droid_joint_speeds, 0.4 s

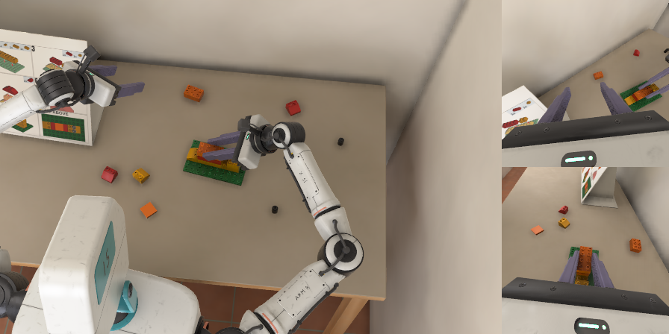R joints 87 37 -82 76 -55 65 -58, 559 -50 71, 2 74 -67, 100 -2 1, 30. L joints 109 47 -83 96 -98 71 34, 616 176 224, 66 -24 -72, -34 -94 1, 74. Torso joints 205. Base. Camera -165 -304 1520, 43 9 -90, 24 -97 2

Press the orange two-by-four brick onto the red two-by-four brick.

[-0.04, -0.01, -0.01, -0.01, -0.02, -0.02, -0.03, 1.00, 0.00, 0.00, 0.00, -0.01, 0.00, 0.00, 0.00, 0.42, -0.001, 0.000, 0.000, 0.000]
